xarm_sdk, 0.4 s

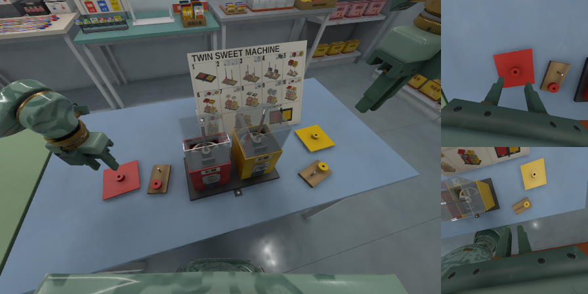R 420 -283 301, 1 1 -100, 25 -97 -1, 14. L 400 328 100, -1 1 -100, -2 -100 -1, 44. Base. Head 0 54. Camera 175 0 499, 59 0 -81, 0 -100 0
right.set_servo_cartesian([420.3, -282.7, 300.8, -179.5, -0.9, 14.7])
right.set_gripper_position(105)
left.set_servo_cartesian([399.7, 328.1, 99.6, -179.4, 0.5, -0.9])
left.set_gripper_position(336)
base.move(0.0, 0.0, 0.0)
head.move(0.1, 53.9)

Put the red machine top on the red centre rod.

right.set_servo_cartesian([416.2, -291.3, 301.7, -179.9, -0.2, 14.7])
left.set_servo_cartesian([400.4, 328.2, 58.8, -179.8, 0.0, -0.9])
base.move(0.0, -0.1, 0.0)
